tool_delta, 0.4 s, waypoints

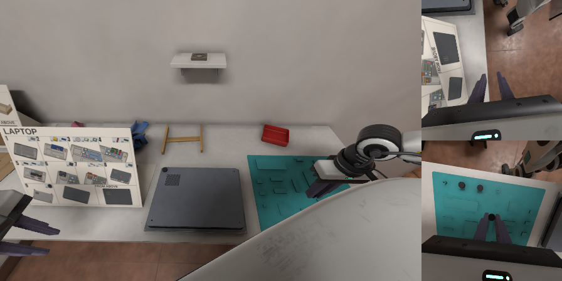R 352 484 205, 0 100 0, -100 0 2, 20. L -423 450 65, 0 100 0, 8 0 -100, 31. Base. Head -24 47. Camera 1368, 0 73 68, 100 0 0

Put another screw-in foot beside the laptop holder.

R448616499500499443495 L500500500500500500501 B500500500
